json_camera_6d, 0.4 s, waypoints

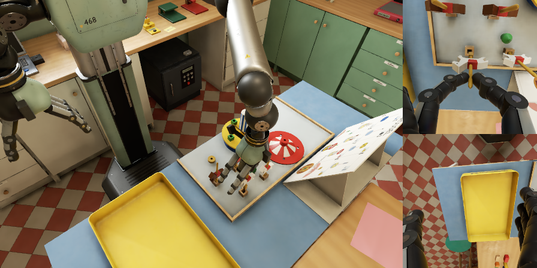R -331 7 550, 1 65 76, 78 -48 40, 126, tips 0 -75 145, 23 74 147, 0 74 147, -23 74 147. L 143 108 766, 1 65 76, 79 -47 39, 2, tips 0 12 145, 23 -90 139, 0 -8 147, -23 -94 137. Base. Camera 811, -2 -65 -76
{"right": {"position": [-0.331, 0.007, 0.550], "rotation": [-0.624, -0.586, 0.517, 0.782, -0.480, 0.399], "gripper": 0.126, "thumb": [0.000, -0.075, 0.145], "index": [0.023, 0.074, 0.147], "middle": [0.000, 0.074, 0.147], "ring": [-0.023, 0.074, 0.147]}, "left": {"position": [0.143, 0.108, 0.766], "rotation": [-0.610, -0.596, 0.522, 0.792, -0.469, 0.390], "gripper": 0.002, "thumb": [0.000, 0.012, 0.145], "index": [0.023, -0.090, 0.139], "middle": [0.000, -0.008, 0.147], "ring": [-0.023, -0.094, 0.137]}, "base": [0.000, 0.000, 0.000]}

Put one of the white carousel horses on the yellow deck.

{"right": {"position": [-0.331, 0.007, 0.550], "rotation": [-0.624, -0.585, 0.518, 0.781, -0.480, 0.400], "gripper": 0.126, "thumb": [0.000, -0.075, 0.145], "index": [0.023, 0.074, 0.147], "middle": [0.000, 0.074, 0.147], "ring": [-0.023, 0.074, 0.147]}, "left": {"position": [0.158, 0.073, 0.755], "rotation": [-0.165, -0.748, 0.643, 0.986, -0.136, 0.095], "gripper": 0.000, "thumb": [0.000, 0.007, 0.144], "index": [0.023, -0.087, 0.140], "middle": [0.000, -0.002, 0.143], "ring": [-0.023, -0.096, 0.135]}, "base": [0.000, 0.001, 0.001]}
